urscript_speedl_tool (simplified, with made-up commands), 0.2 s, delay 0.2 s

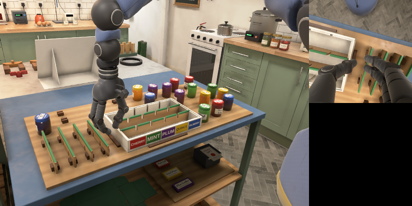R -132 424 696, 0 100 0, -71 0 -70, 18, tips 0 -21 176, 15 20 178, -15 20 178. Base. Camera 525, 2 43 90, 100 -5 0

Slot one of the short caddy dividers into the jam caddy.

speedl(in_tool([0.010, 0.035, 0.009, -0.03, 0.00, 0.19]), a=5)
rq_move(224)
set_thumb([0.000, 0.000, 0.000])
set_index([0.000, 0.000, 0.000])
set_middle([0.000, 0.000, 0.000])
set_base([0.000, 0.000, 0.00])
